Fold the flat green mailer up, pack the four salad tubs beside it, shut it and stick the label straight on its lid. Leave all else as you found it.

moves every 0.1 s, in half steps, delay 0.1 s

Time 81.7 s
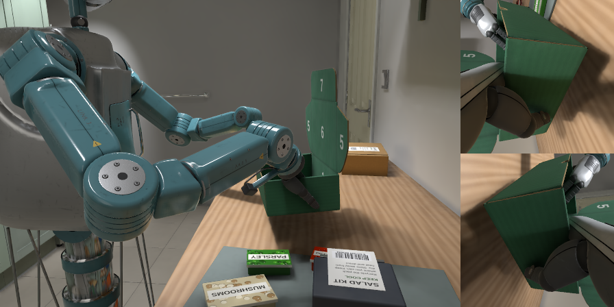C512 R543569434560580503503495600003t515539623i521556624m505558625e463538362 L543570494564577499495506600003t516460622i523443624m505441624e456544560

R502552499e505544496 L502552499e506538513
R500550500e505542496 L500550500e508538510
R500542500e506540494 L500542500e508536510
R500532500e508538493 L500534500e508536512
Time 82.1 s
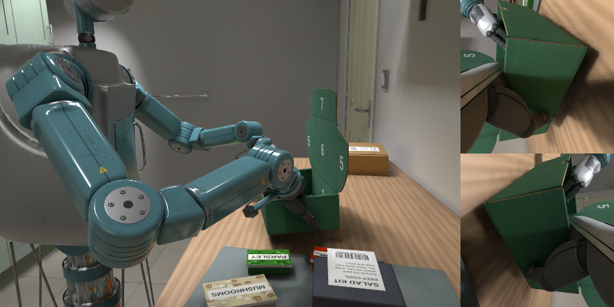C512 R544579434560580503503495600003t515539623i521556624m505558625e463545362 L543580494564577499495506600003t516460622i523443624m505441624e457551562

R500520500e510532491 L500522500e511530513
L498506501e508512510
hold
hold
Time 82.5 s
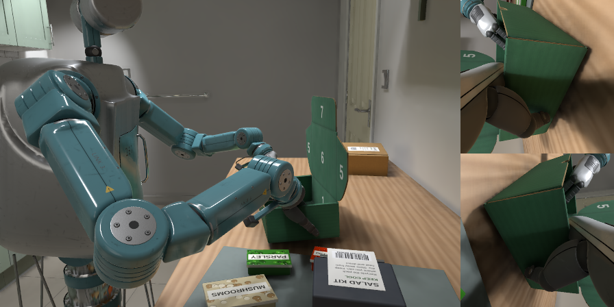C512 R544582434560580503503495600003t515539623i521556624m505558625e465551360 L543583495565576499495506600003t516460622i523443624m505441624e459556564

Rm500485491
hold
R501504502 L503504501
R506514506 L504514505
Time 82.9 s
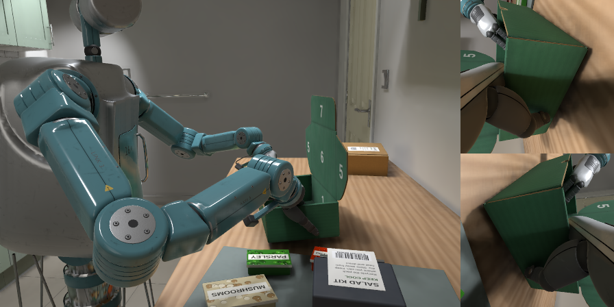C512 R544583434560580503503495600003t515539623i521556624m506558625e465551360 L543583495564576499495506600003t516460622i523443624m505441624e458556564

R509524510500498500500t503523489i499485493m499490495 L507522508t501478490i497514494m500508496
R506518506t501506498i500496499m500498499 L504518507t500495498i499503499m500502499
R503508501t500499500i500501500m500501500 L501508502500498500500t500501500i500499500m500499500
R500502500t500499500i500502500m501502500 L500504500t500501500i501499500m500498500
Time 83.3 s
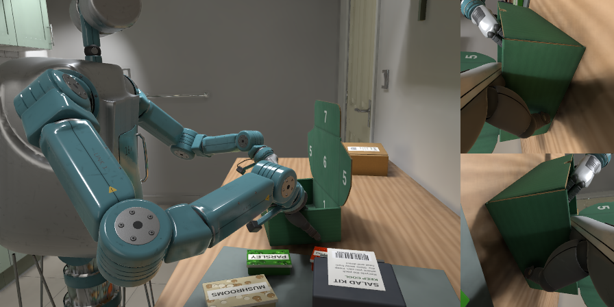C512 R545586435560580503502495600006t515537623i521557625m505559625e466553362 L544586496564577499494506600006t516462623i522441624m505440624e458557564

R501498502t500499500i500502500m500502500 L500502500t500501500i501498500m500498500
R500492500t500498500i500502500m500502500 L500498500t500502500i501498500m500498500
R498490501t500493500i500507500m500506500 L500494500t500509500i500492500m500493500
R500494500t500488500i500510500m499508500 L500494500t499514501i499490501m500493501
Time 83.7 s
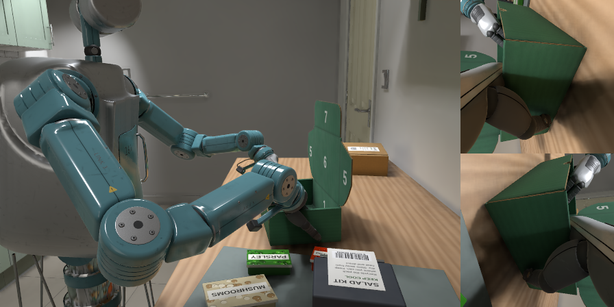C512 R545585435560580503502495600010t515535623i521560625m506561625e466552362 L544586496564577499494506600010t516464623i524439624m505438624e458557564

Rt500490501m499507500 Lt499511501i498492501
Rt500494501 Li498497501
Rm499502500 Lt500501501
Lt500500501
hold
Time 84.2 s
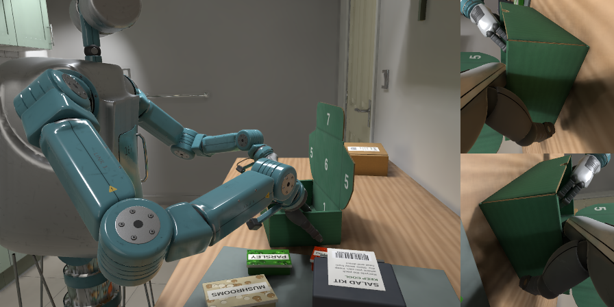C512 R545585435560580503502495600030t515524624i521569625m504569625e466552362 L544585496564577499494506600029t515476624i521431625m505431625e458556564

R498500501 L499500503
hold
R498500501
hold
hold
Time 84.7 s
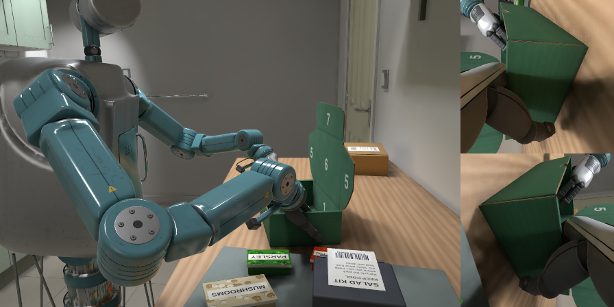C512 R545585435560580503502495600030t515524624i521569625m504569625e466552362 L544585496564577499494506600029t515475625i521431625m505431625e458556564

R492474501t500499500i500501501m500501500 L489466499t500501500i500499500m500499500
R483448499t500493500i500507501m500507500 L479434501t500506500i500494500m500493500
R478438497t500488500i500512500m500512500 L480424502497496503500t500512500i500488500m500488500
R473442494t500498500i500501500m500502500 L489432504492490509500t500516500i500484500m500484500
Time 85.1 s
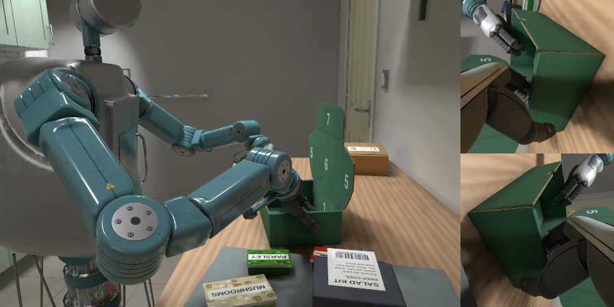C512 R542578435560580503502495600037t515521624i521573626m504573625e466551360 L541576496564577499494506600035t515478625i521428625m505428625e458555566

R463446485498498507500t500497500i500503500m500503500 L503448509485484513500t500515500i500485500m500485500
R454450475499494515500t500494500i500506500m500506500 L510468518481478519500
R446458463498494520500t500487500i500514500m500513500 L508476529479474520500
R441468454496494520500t500482500i500517500m500517500 L499478536479474520500
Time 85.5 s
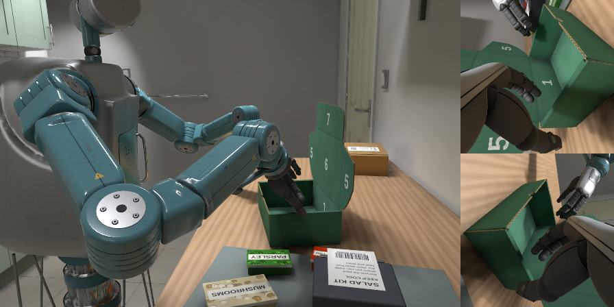C512 R533566431554584504500496600051t515514624i521580626m504580626e465545355 L541567499555583498479516596068t515494625i521412625m504411625e460552567

R444480445497492522500t500482500i500517500m500517500 L493476542479476520500
R450492437496492525500 L490472547481476519500
R458502430496492525500 L494476538481474519500
R461508427496492525500 L496484527479474520500
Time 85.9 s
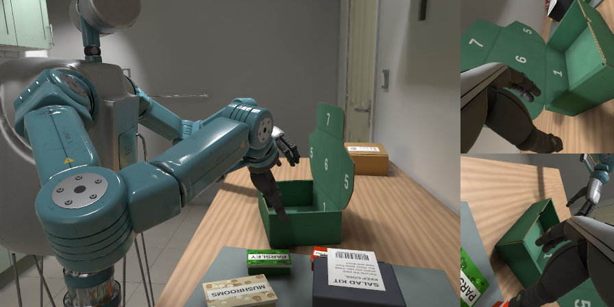C512 R521563419540592504495498600089t515495625i521599626m504599626e459536345 L539561508544590494458526587069t515495625i521411625m504411625e457550571

R463514426496492525500 L496486520479474520500
R465516425497492522500 L497486522479474520500
R467518425497492522500 L497486524480474521500
R467520425496494525500 L497484524480474521500
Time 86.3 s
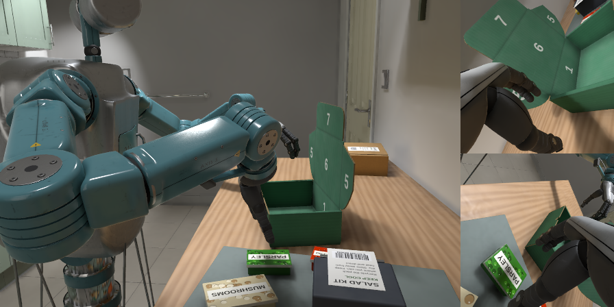C512 R512566403524597503489499599091t515494624i521600626m504599626e450529338 L538558513531594487438531572069t515495625i521411625m504411625e455550573

R465522427496494525500 L496484525481474519500
R466522429496494520500 L494484525481474519500
R464526430496492520500 L494482527479474520500
R466526435496494520500 L495482529479474520500
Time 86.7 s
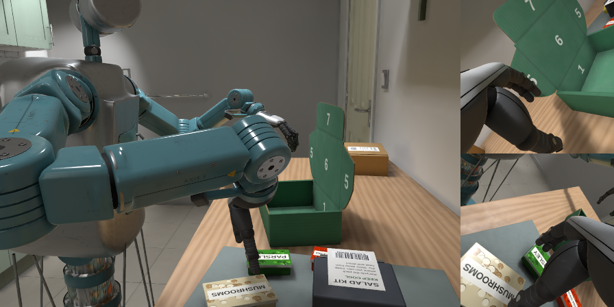C512 R504571387508600502484499599091t515494624i521600626m504599626e444524335 L536555518520595478421530554069t515495625i521411625m504411625e454550575

R479518461496496512500 L495482531479474520500
L495482529481476519500
R499500498 L496490518489486512500
hold
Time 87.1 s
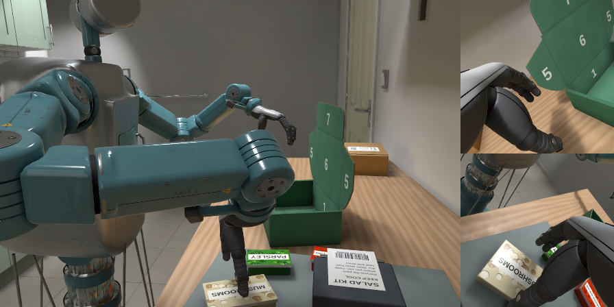C512 R500574380500600500481500598091t515494624i521600626m504599626e442521334 L535551524512593467409524535069t515495625i521411625m504411625e452549577

L500500500500500500500
hold
R501506502t500499500i500501500m500501500
R501530502500498500500
R503556501500496500500
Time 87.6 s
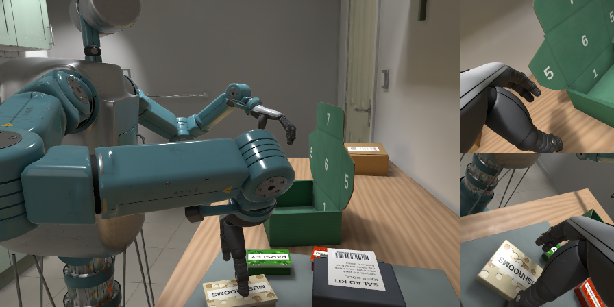C512 R500574380500600500481500598091t515494624i521600626m504600626e442522334 L535551524512593466409524534069t515495625i521411625m504411625e452548577

R502558499500496500500
R500546500t501502500i500498500m500498500
R498528501t501508500i500492500m500492500
R500514500t500511500i500489500m500489500
